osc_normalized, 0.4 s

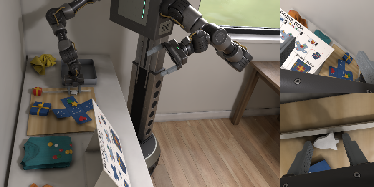R 401 -166 26, -9 -8 -99, -87 50 4, 54. L 436 413 505, 81 -40 -42, -29 -91 31, 110. Base. Camera 1304 975 1040, -68 -48 -56, -65 75 14

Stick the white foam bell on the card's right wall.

[0.001, 0.000, -0.008, 0.000, 0.000, 0.000, 0.31, 0.000, 0.000, 0.000, 0.000, 0.000, 0.000, -1.00, 0.000, 0.000, 0.000]
